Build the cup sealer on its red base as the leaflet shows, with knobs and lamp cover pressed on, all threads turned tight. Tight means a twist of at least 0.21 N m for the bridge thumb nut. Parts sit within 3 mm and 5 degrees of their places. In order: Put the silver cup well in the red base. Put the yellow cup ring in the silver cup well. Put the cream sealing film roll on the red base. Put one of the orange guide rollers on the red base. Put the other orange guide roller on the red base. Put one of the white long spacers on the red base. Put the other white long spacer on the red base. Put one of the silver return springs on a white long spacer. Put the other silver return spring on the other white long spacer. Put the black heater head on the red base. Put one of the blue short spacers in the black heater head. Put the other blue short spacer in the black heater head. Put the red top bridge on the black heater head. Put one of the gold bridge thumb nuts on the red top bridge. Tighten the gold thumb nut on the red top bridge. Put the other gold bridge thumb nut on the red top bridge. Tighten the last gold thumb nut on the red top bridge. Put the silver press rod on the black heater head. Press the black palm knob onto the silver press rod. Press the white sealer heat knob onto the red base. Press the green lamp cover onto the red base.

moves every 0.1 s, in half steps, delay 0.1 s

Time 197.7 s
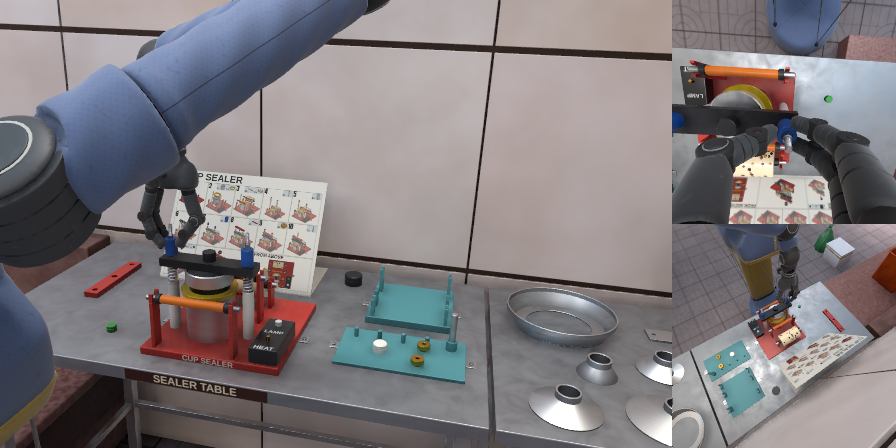C519 R419608539497600499403497522014t500481676i515518678m485519677e507479488

R498498497
hold
Rt500506498i500496499m500495499
Rt500502499i500498499m500498499
Rt500499500i500501500m500501500
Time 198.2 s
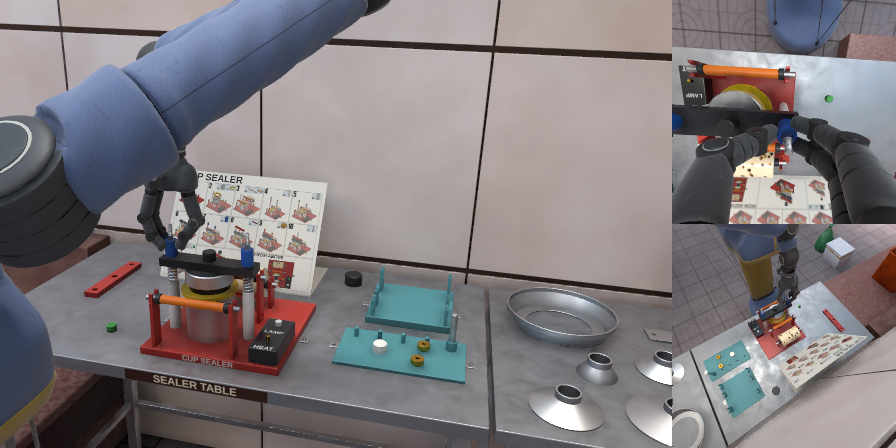C519 R419608539497600499403497522014t500481676i515518678m485519678e507480488

Rt500498500i500502500m500502500
R497498499t500497500i500503500m500503500
R497486499t500496500i500504500m500504500
R497470499t500489500i500511500m500511500e499482487
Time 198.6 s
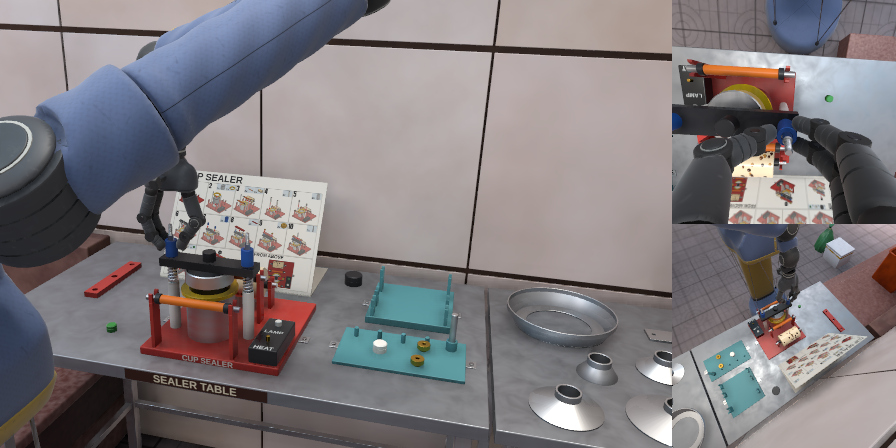C519 R419608539497600499403497522019t500479676i515520678m485521678e507480488

R490444506t500487500i500513500m500511500
R479426516m500509500
R462450538
R443494559e442494555
